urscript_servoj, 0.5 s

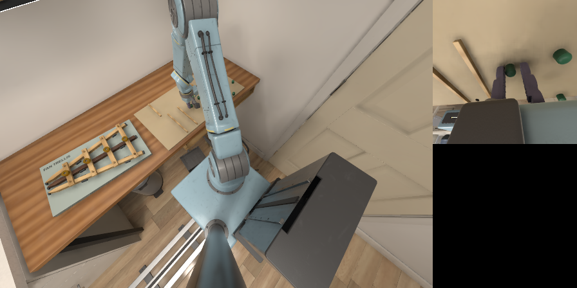R joints 29 39 11 119 -25 26 -14, 475 -156 903, 0 -1 -100, 7 -100 1, 24. Torso joints 579. Base. Camera -17 140 1545, 30 -32 -90, -72 -69 0
servoj([0.4999, 0.6891, 0.1845, 2.0770, -0.4374, 0.4595, -0.2475])
rq_move(169)
set_torso([0.579])
set_base([0.000, 0.000, 0.0000])

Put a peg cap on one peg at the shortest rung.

servoj([0.5014, 0.6890, 0.1839, 2.0766, -0.4374, 0.4592, -0.2489])
rq_move(254)
